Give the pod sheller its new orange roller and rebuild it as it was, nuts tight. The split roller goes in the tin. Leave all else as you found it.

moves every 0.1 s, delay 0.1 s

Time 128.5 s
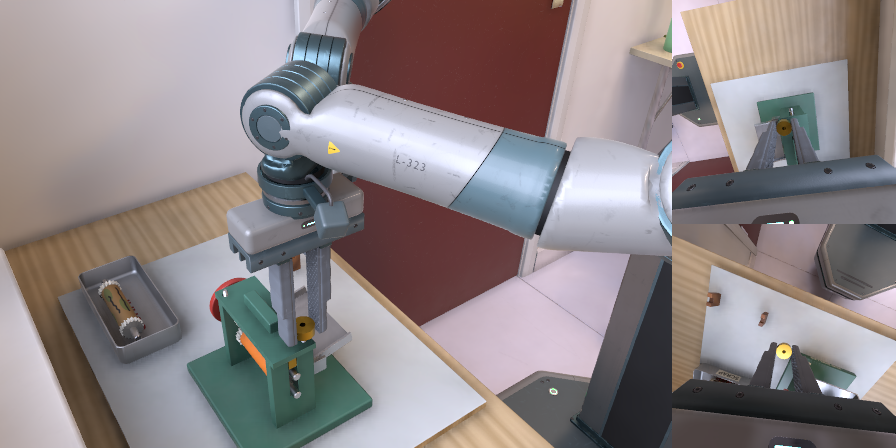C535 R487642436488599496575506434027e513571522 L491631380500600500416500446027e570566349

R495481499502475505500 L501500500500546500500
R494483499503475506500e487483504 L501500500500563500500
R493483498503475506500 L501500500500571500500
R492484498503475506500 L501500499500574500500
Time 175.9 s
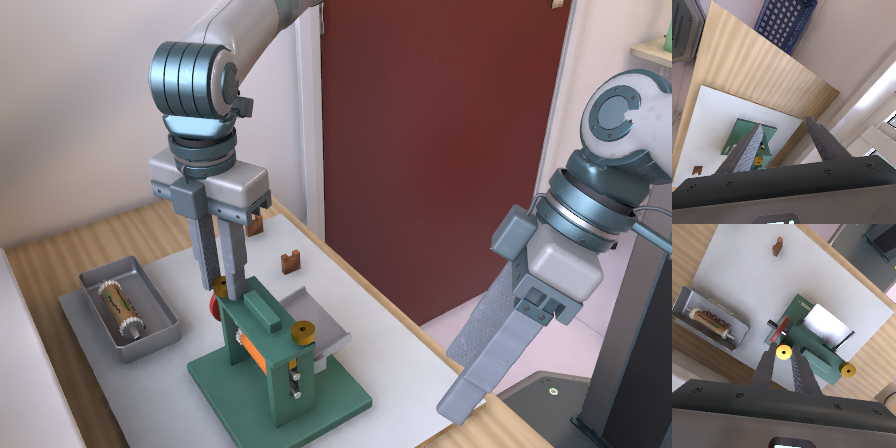C535 R466632400500600500581500442027e493555480 L526616348454588487475474407080e602531290

R500499500500576500500
R500499500500576501500
R500499500500576501500
R500499500500576501500
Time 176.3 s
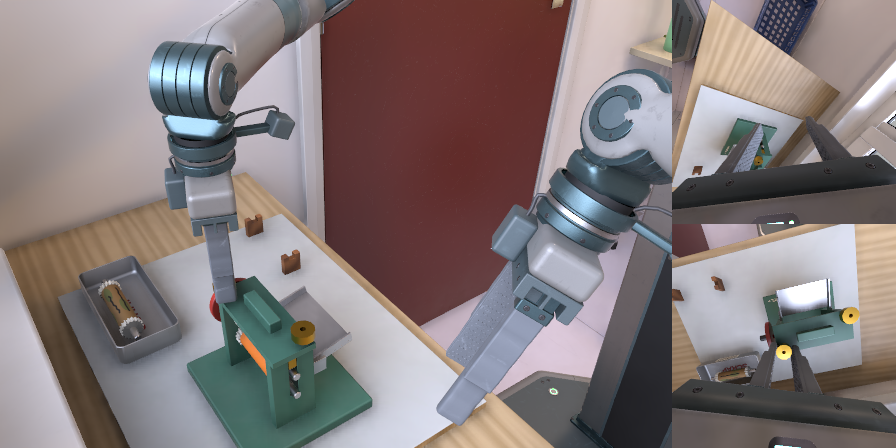C535 R466632400501600500512500401027e496561479 L526616348454588487475474407080e602530290

R500499500499576500500e512517492
R500499500499576500500
R500499500499576500500
R500499500500572501500
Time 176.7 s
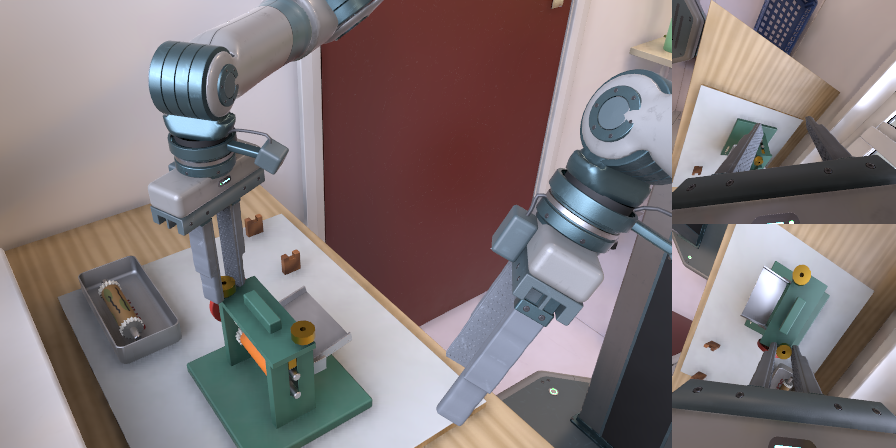C535 R466632400500600500427500432027e502568477 L526616348454588487475474407080e602531290

R500499500500553501500
hold
R500499501500513500500
hold
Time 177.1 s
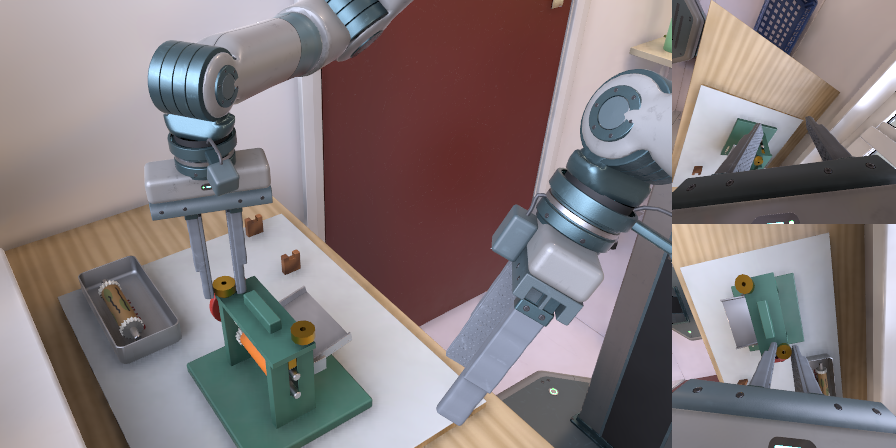C535 R466632400500600500402500480027e505572475 L526616348454588487475474407080e602530290

hold
hold
R500499501500476500510
R499499501500453500507e487485506
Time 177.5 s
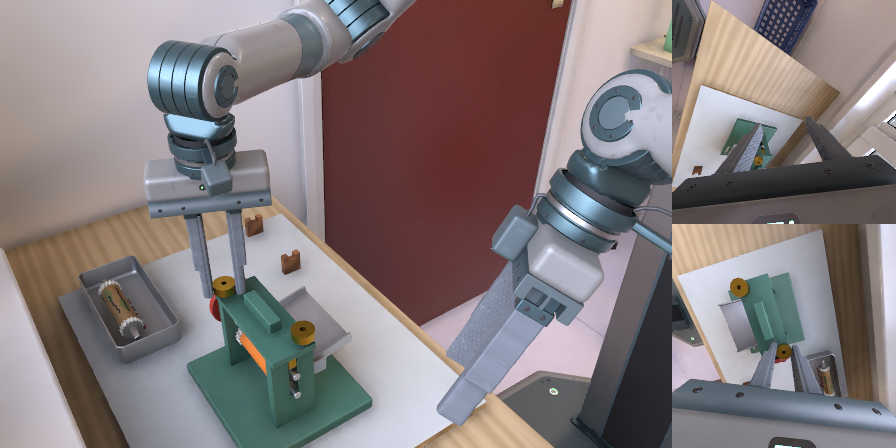C535 R466632400500600500401500483027e505572475 L526616348454588487475474407080e602530290

R500499501500435500500
R500499502500428500500
R501498501500426500500
R501498501500425500500e485479505
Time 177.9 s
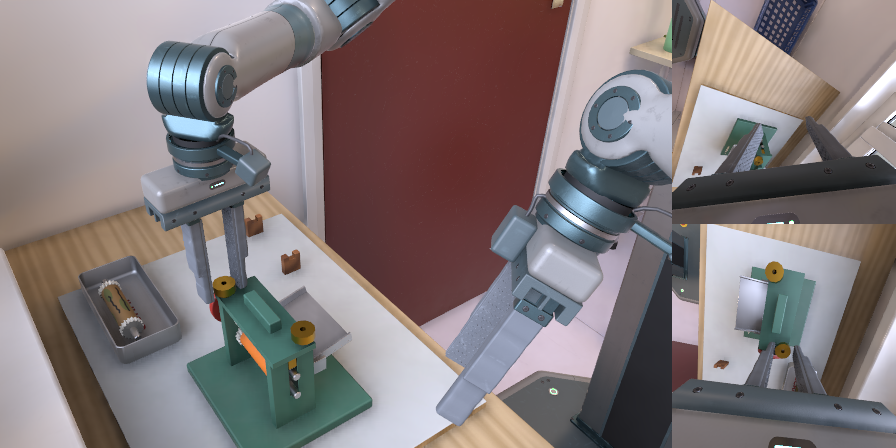C535 R465632400500600500434500425034e500566478 L526616348454588487475474407080e602531290

R501499501500425500500
R501499501500425500500
R502499501500425500500
R501499501500425500500
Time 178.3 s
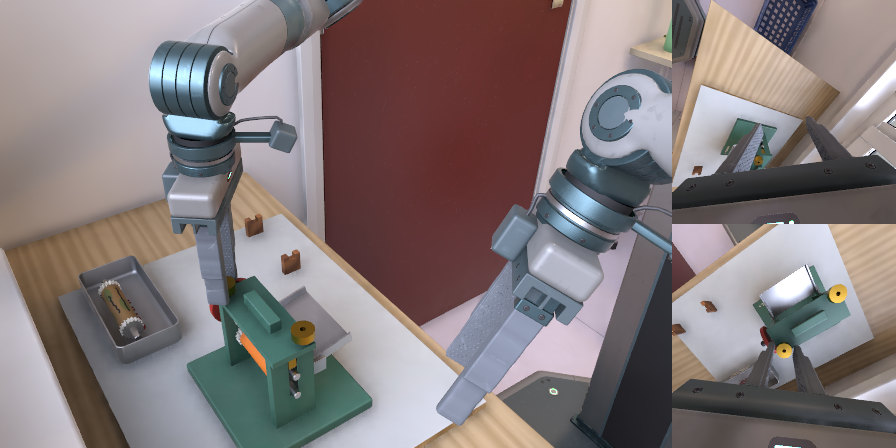C535 R465632400500600500511500401034e496560480 L526616348454588487475474407080e602531290

R501499501500424500500
R501499500500424500500e489481498
R501499500500425500500
R501498501500425500500
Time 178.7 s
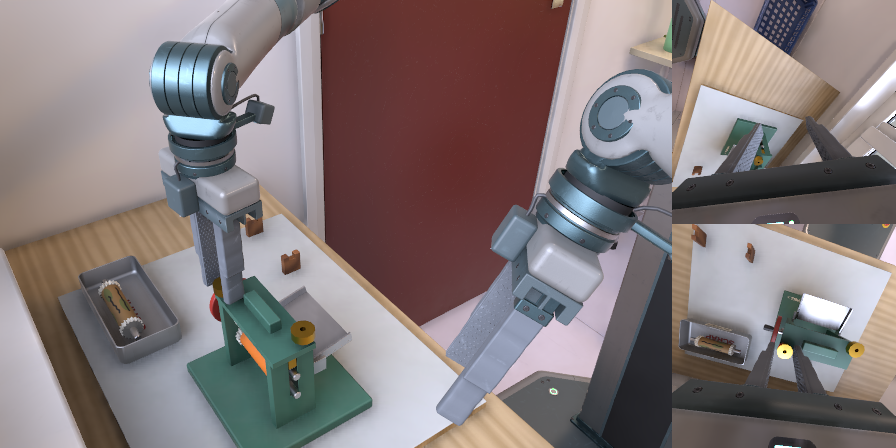C535 R465632400500600500574500433034e494556480 L526616348454588487475474407080e602531290

R501498501500425500500
R501499501500425500500
R501499500500425500500
R501499501500425500500
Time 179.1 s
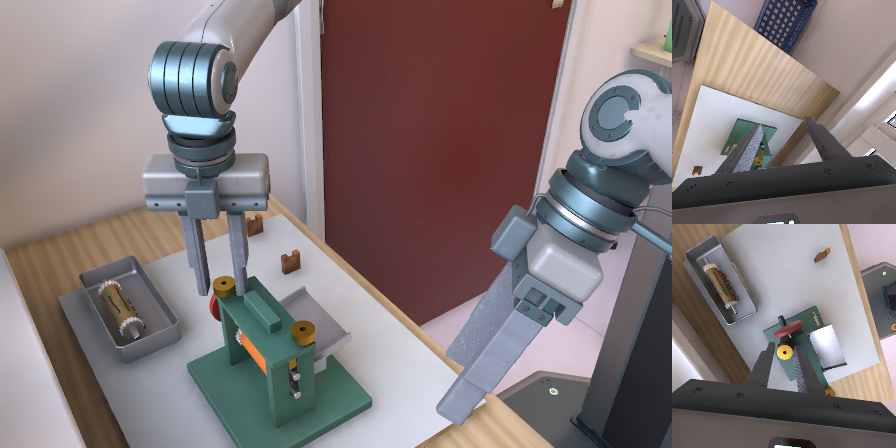C535 R465632400500600500600500509034e491551481 L526616348454588487475474407080e602531290

R501498500500424500500e493485495
R501498501500424501500
R501499501500424501500
R501499501500425500500
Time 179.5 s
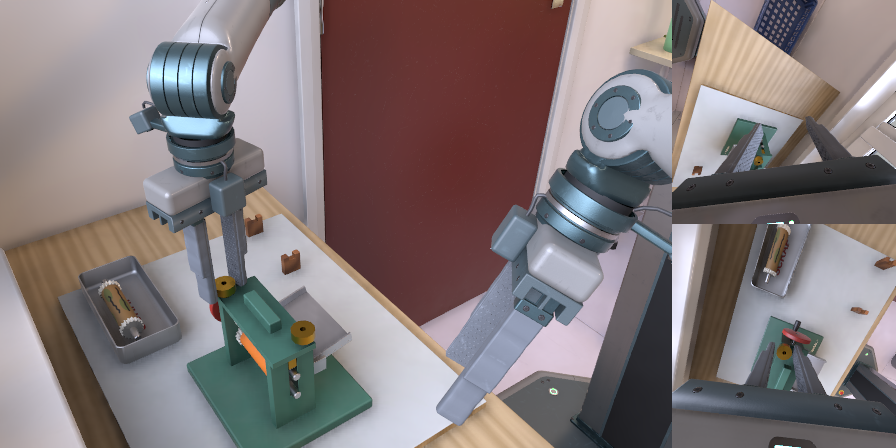C535 R465632400500600500561500580034e489547480 L526616348454588487475474407080e602531290

R501499500500425500500
R501498500500425500500
R502499500500425500500e496488496
R501499500500428500500
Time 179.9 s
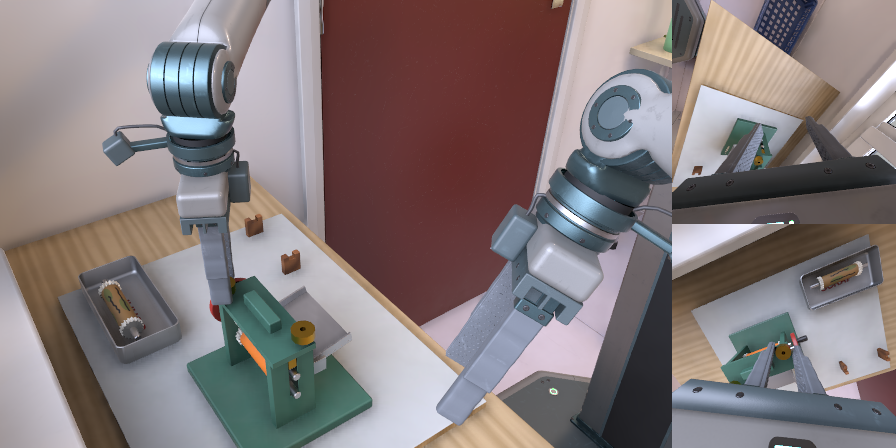C535 R465632400500600500483500598034e487543480 L526616348454588487475474407080e602531290

R502499500500445500500
R502499500500466500500
R502498500500484500500
R502499500500497500489
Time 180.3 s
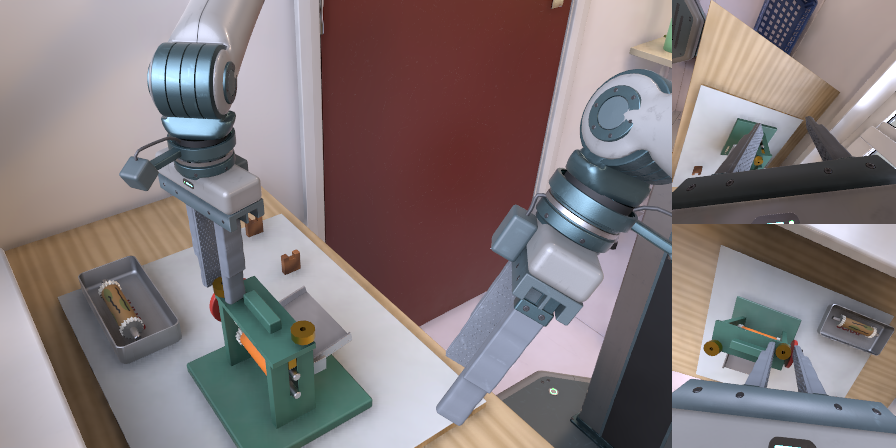C535 R465632400500600500426500567034e486540479 L526616348454588487475474407080e602531290

R502499500500521500500
R501499500500545500500
R501499500500563500500e504509499
R501499500500572500496
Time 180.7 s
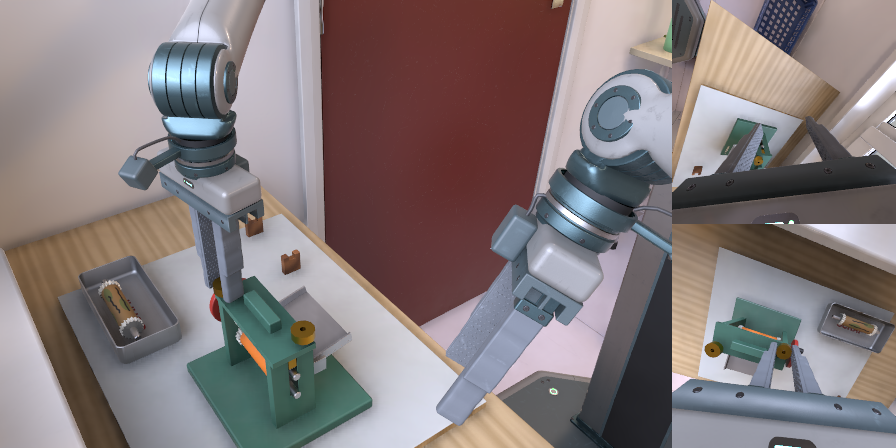C535 R466632400500600500436500577027e486541479 L526616348454588487475474407080e602531290

R501499500500575500500
R501499500500576500500
R501499500500576500500e505511499
R501499500500576500500
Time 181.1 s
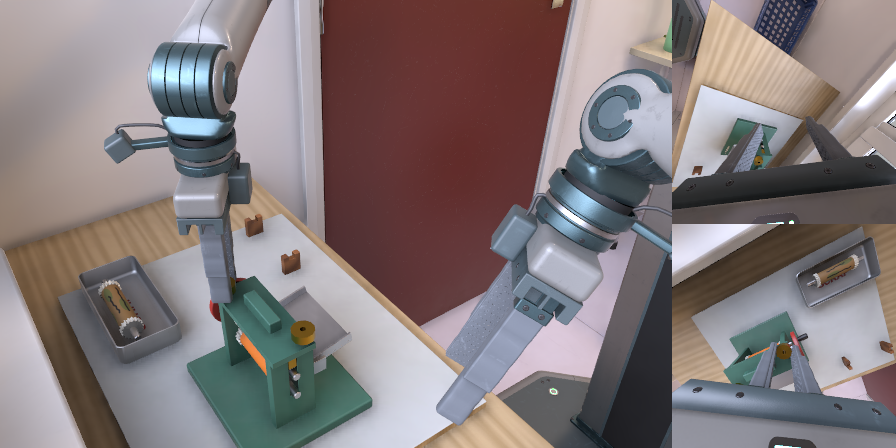C535 R466632400500600500521500598027e488545480 L526616348454588487475474407080e602531290

R501499500500576500500
R501499500500576500500
R501499500500576500500
R501499500500576500500
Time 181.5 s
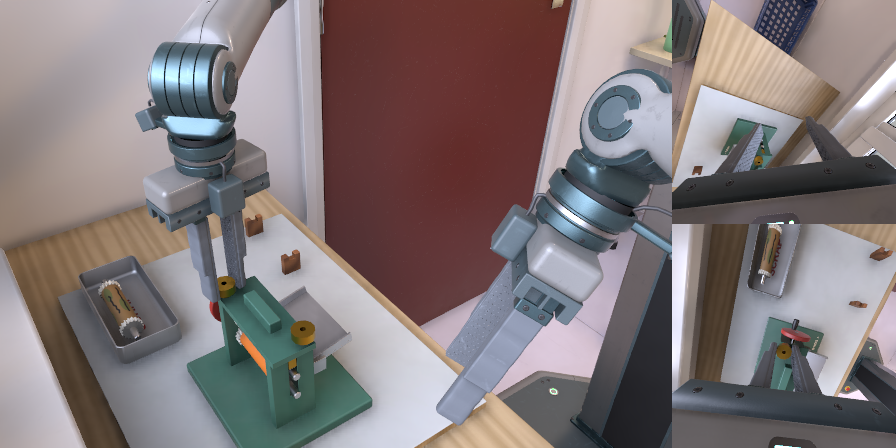C535 R466632400500600500581500559027e489548480 L526616348454588487475474407080e602531290

R501499500500576500500e507513497
R501499500500576500500
R501499500500576500500
R501499500500576500500
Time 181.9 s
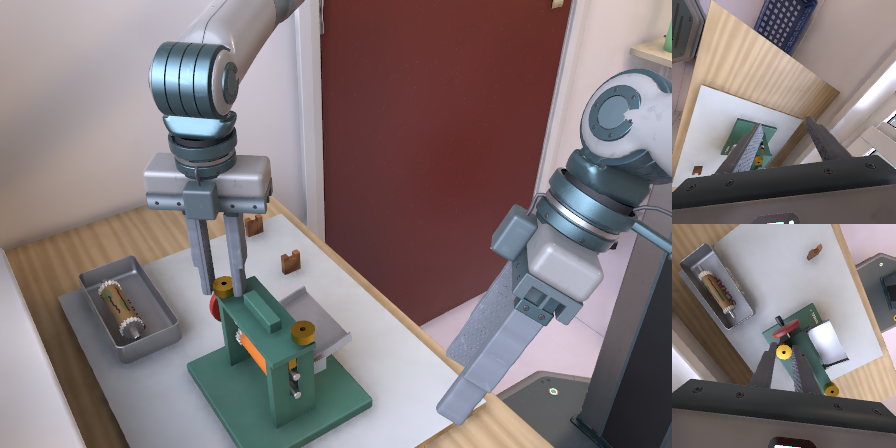C535 R466632400500600500598500480027e492553480 L526616348454588487475474407080e602530290

R501499500500576500500
R501499500500576500500e509516494
R500499500500576500500
R500499500500576500500
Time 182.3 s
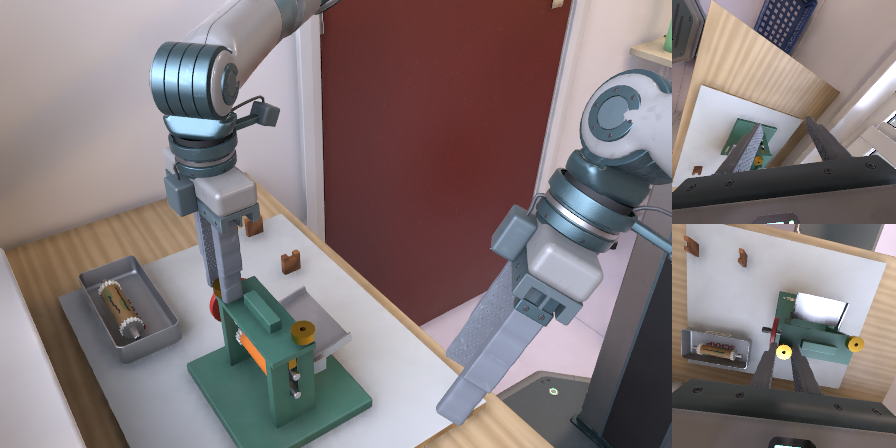C535 R466632400500600500551500414027e495558480 L526616348454588487475474407080e602531290

R500499500500576500500
R500499500500576500500
R500499500500576500500e513517492
R500499500500576501500
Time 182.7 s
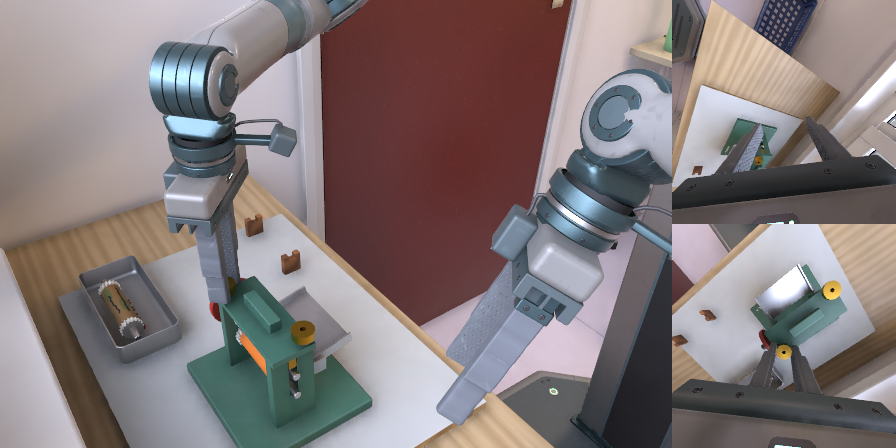C535 R466632400500600500471500404027e498564478 L526616348454588487475474407080e602531290

R500499500500576501500
R500499500500572500500
R500499501500553500500e511512492
R500499501500531500500
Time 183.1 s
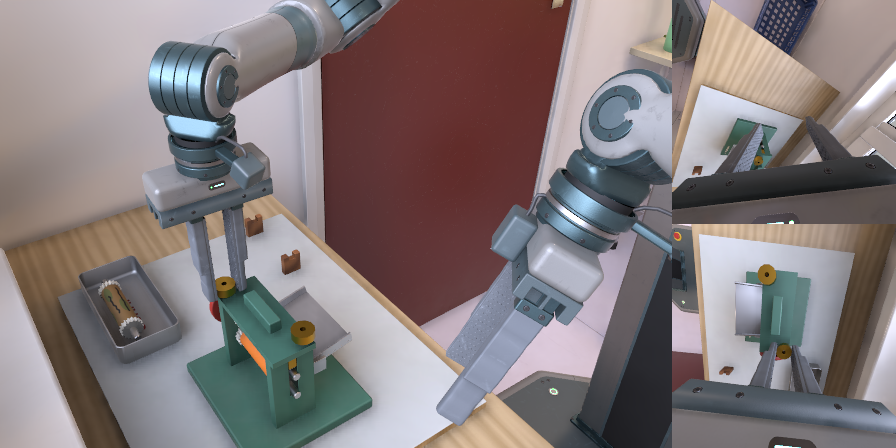C535 R466632400500600500410500457027e503570476 L526616348454588487475474407080e602531290

hold
hold
hold
hold
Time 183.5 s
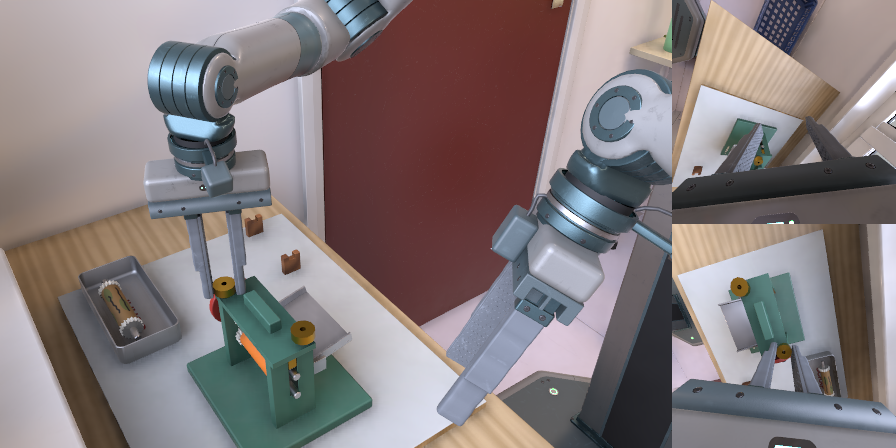C535 R466632400500600500402500483027e505572475 L526616348454588487475474407080e602531290

R500499501500476501510
R499499501500453501507
R499499501500434501500
R500499501500427500500e483478506
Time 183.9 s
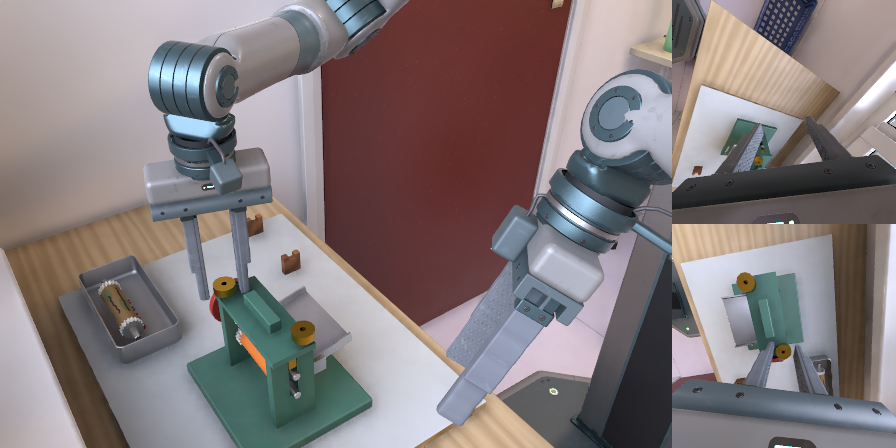C535 R466632400500600500406500465035e504570476 L526616348454588487475474407080e602531290

R501499501500425500500
R501499501500424500500
R502499502500424500500
R501498501500424500500
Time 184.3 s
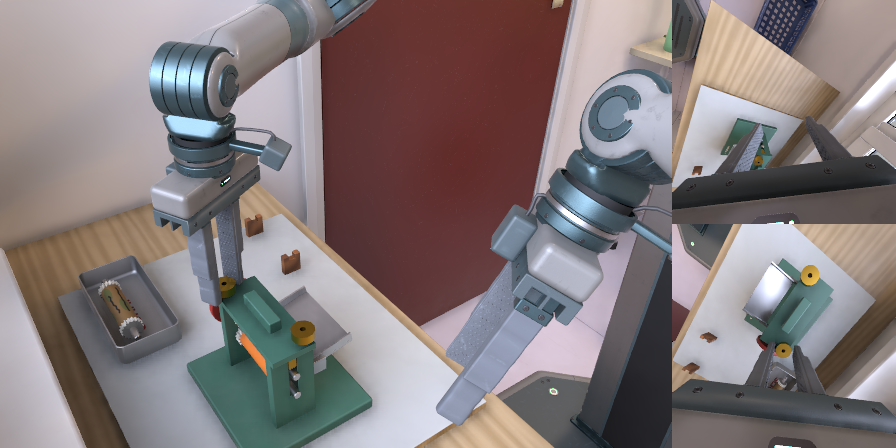C535 R465632400499600500461500408034e499564479 L526616348454588487475474407080e602531290

R501499501500425500500
R501498501501425500500e488480499
R501499500501424500500
R501498501501424500500
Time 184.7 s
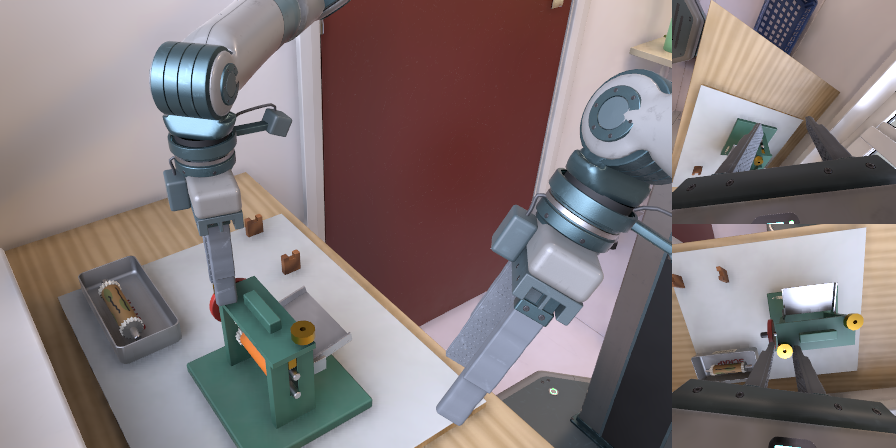C535 R465632400500600500542500409034e495559480 L526616348454588487475474407080e602531290

R501499501500424500500
R501499501500424500500
R501499500500424500500
R502499500500424500500
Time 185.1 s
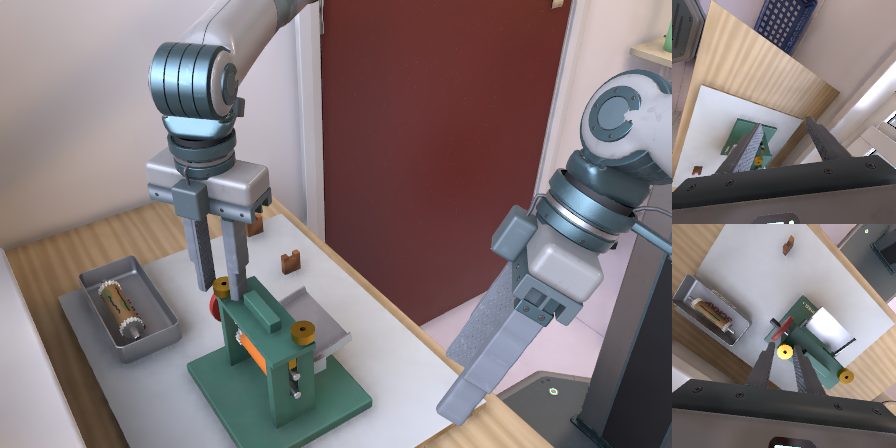C535 R465632400500600500598500480034e491552480 L526616348454588487475474407080e602531290

R501499500500424500500e492484496
R501499501500424500500
R500498501500424500500
R501499501500425500500
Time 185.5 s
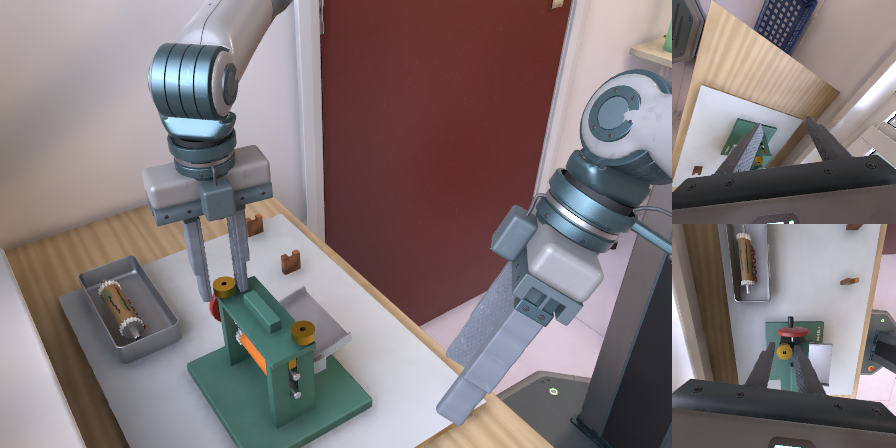C535 R465632400500600500580500559034e489547480 L526616348454588487475474407080e602531290

R501498501500425500500
R502499501500424500500
R501498500500424500500
R501499500500427500500e495487495
